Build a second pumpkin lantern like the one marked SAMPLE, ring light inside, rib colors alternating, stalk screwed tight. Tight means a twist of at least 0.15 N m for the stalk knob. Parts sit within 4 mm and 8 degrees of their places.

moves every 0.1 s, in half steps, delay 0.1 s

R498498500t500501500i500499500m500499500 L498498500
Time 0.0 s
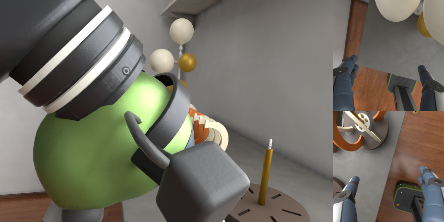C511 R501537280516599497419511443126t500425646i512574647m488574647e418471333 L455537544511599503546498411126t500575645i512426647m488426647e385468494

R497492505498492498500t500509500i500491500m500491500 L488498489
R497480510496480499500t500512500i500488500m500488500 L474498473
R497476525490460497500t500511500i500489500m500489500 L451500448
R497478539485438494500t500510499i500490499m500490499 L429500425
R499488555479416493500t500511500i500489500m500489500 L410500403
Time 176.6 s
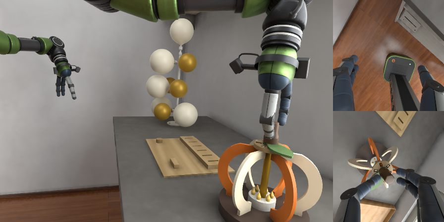C511 R555523357514593534537463585034t500474646i512525647m488525646e468458366 L382537514509599506574498433126t500575645i512426647m488426647e334476442

R502498498498358500500
R502498498498358500500
R502496500498358500500
R503496503500356498500
R503496503500368498500
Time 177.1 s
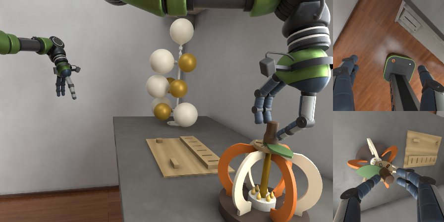C511 R555523357482593532456463582034t500474646i512525647m488525646e472455366 L382537514509599506574498433126t500575645i512426647m488426647e334476442

R502498502500390498500
R500498500498424498500
R500498500498456498500
hold
hold
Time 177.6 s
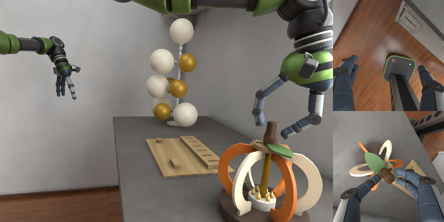C511 R556523357467593515416464540034t500474646i512525647m488525646e474453367 L382537514509599506574498433126t500575645i512426647m488426647e334476442

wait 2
Rt500505500i500496500m500496500
Ri500495500
Rt500505500m500496500
Rt500505500i500495500m500496500
Rt500505500i500495500m500496500
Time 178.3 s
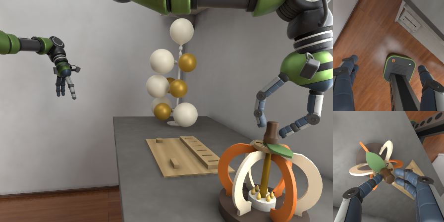C511 R556523357467593515415464539025t500479646i512521646m488521646e474453367 L382537514509599506574498433126t500575645i512426647m488426647e334476442

Rt500505500i500495500m500496500
Rt500501500i500495500m500496500
Rt500500499i500495500m500496500
Ri500495500m500496500
R496496501i500498500m500496500
Ri500501500m500495500
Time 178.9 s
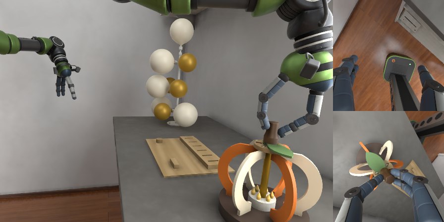C511 R556523357467593515415464539016t500480645i512514647m488514647e474453367 L382537514509599506574498433126t500575645i512426647m488426647e334476442

Ri500499500m500499500
Rt500510497i500492497m500494498
Rt500517493i500486494m500489495
R496498499500504500500t500515494i500488495m500490495
R496496499500522500500t500515494i500488495m500488495
R494494499500548500500t500515494i500488495m500488495
R492494498500584500500i500487495m500487495
R491494496500612500500t500516493
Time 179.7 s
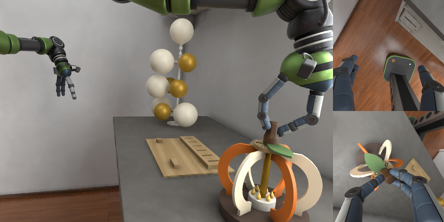C511 R556523357470593520423464552012t500483644i512511646m488513646e473454366 L382537514509599506574498433126t500575645i512426647m488426647e334476442

R491494496500632500500t500518492i500486494m500486494
R488496497500640500500t500521491i500484493m500484493
R488496497500642500500t500522490m500483492
R488496499500642500500
R489496502500644502500
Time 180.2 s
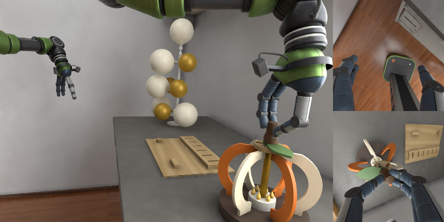C511 R555523356498593536495464593011t500483644i512510646m488512646e469457366 L382536514509599506574498433126t500575645i512426647m488426647e334476442

R489496502500644502500
R491494504500642502500
R491494504500642500500
R492494507500642500500
R492496507500642500500
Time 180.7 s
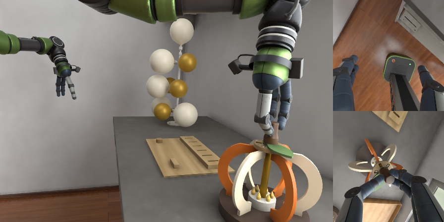C511 R555523357527593523570464561011t500483644i512510646m488512646e466460367 L382536514509599506574498433126t500575645i512426647m488426647e334476442

R494496507502642500500
R496496507502644500500
R497496505502644500500
R499496506502644500500
R499496506502642500500
